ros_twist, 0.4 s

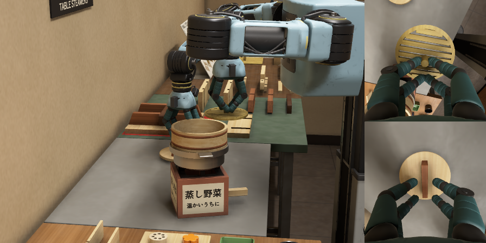R 391 -223 927, 0 0 -100, -84 54 0, 25, tips 19 -21 131, 19 21 131, -19 21 131, -19 -21 131. L 271 -14 1063, 0 -1 -100, -99 -13 0, 9, tips 18 12 130, 19 -13 131, -19 -7 128, -19 5 128. Base. Camera 424 1561 1471, -2 -96 -27, -100 2 -1

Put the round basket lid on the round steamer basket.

right_twist: {linear: {x: 0.000, y: 0.000, z: 0.000}, angular: {x: 0.00, y: 0.00, z: 0.00}}
right_gripper: {position: 0.026}
right_thumb: {thumb_x: 0.000, thumb_y: 0.000, thumb_z: 0.000}
right_index: {index_x: 0.000, index_y: 0.000, index_z: 0.000}
right_middle: {middle_x: 0.000, middle_y: 0.000, middle_z: 0.000}
right_ring: {ring_x: 0.000, ring_y: 0.000, ring_z: 0.000}
left_twist: {linear: {x: 0.080, y: 0.190, z: 0.126}, angular: {x: -0.01, y: -0.01, z: 0.18}}
left_gripper: {position: 0.000}
left_thumb: {thumb_x: 0.000, thumb_y: 0.000, thumb_z: 0.000}
left_index: {index_x: 0.000, index_y: 0.000, index_z: 0.000}
left_middle: {middle_x: 0.000, middle_y: 0.000, middle_z: 0.000}
left_ring: {ring_x: 0.000, ring_y: 0.000, ring_z: 0.000}
cmd_vel: {linear: {x: 0.000, y: 0.000}, angular: {z: 0.000}}
